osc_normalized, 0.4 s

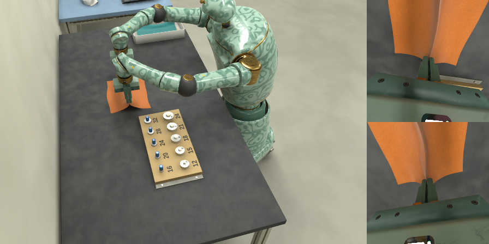R 678 -78 53, 0 1 -100, 100 -4 0, 2. L 688 142 54, 0 0 -100, -100 4 0, 2. Base. Camera 732 1299 1078, -18 -67 -72, -97 26 0

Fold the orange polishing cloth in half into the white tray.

[-0.091, 0.020, 0.306, 0.000, 0.000, -0.084, 1.00, -0.022, 0.002, 0.308, -0.001, 0.001, -0.085, 1.00, 0.000, 0.000, 0.000]
